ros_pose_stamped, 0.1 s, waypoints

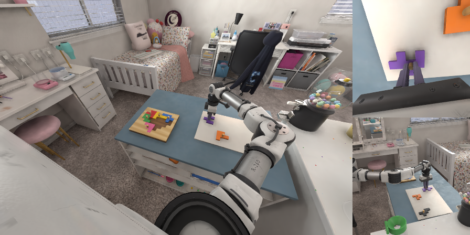R 856 78 33, 0 -1 -100, -98 -21 0, 12. Base. Camera 243 35 599, 64 31 -71, 43 -90 0
pose: {position: {x: 0.8560, y: 0.0782, z: 0.0333}, orientation: {x: 0.777, y: -0.629, z: 0.006, w: 0.004}}
gripper: {position: 0.0115}
base: {forward: 0.0000, left: 0.0000, turn_left: 0.000}

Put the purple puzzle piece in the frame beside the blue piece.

pose: {position: {x: 0.8560, y: 0.0782, z: 0.0633}, orientation: {x: 0.781, y: -0.624, z: 0.005, w: 0.003}}
gripper: {position: 0.0004}
base: {forward: -0.0006, left: -0.0003, turn_left: 0.000}
